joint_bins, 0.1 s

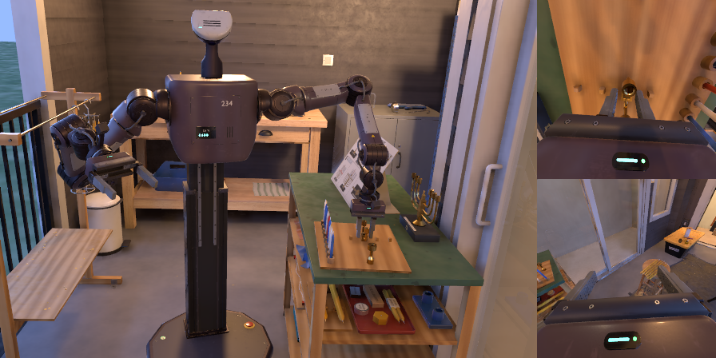R joints -8 44 36 130 -66 -3 -113, 493 -266 324, 77 54 -34, 58 -81 3, 110. L joints 17 102 -53 110 -53 -1 -96, 294 490 32, 0 0 -100, -31 -95 0, 32. Torso joints 763. Base. Camera 1600 -259 725, -90 27 -33, 28 96 4

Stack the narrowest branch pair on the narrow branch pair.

128 128 128 128 128 128 128 255 128 128 128 128 128 128 128 73 128 128 128 128
